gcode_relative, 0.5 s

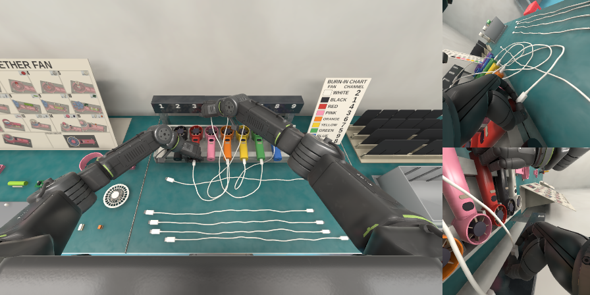R 675 46 142, 69 1 -73, -8 100 -6, 13, tips 14 21 90, 14 58 92, 5 37 61, -9 34 52, -18 33 48. L 497 112 45, 12 -2 -99, 10 100 -1, 1, tips 19 -29 90, 15 -49 92, 6 -38 52, -9 -37 47, -19 -35 42. Base. Head 0 56. Camera 124 1 695, 56 0 -83, 0 -100 0

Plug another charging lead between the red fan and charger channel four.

T1 G91 G1 X0.4 Y0.1 Z-0.2 A0.0 B0.0 C0.0 S13.6
T1 M100 (middle) 0.0 0.0 1.0
T1 M100 (ring) -0.2 0.1 1.5
T2 G91 G1 X-1.4 Y0.9 Z-0.8 A0.0 B0.0 C0.0 S9.6
T2 M100 (thumb) -0.4 5.0 0.3
T2 M100 (index) -0.2 -6.0 -0.3
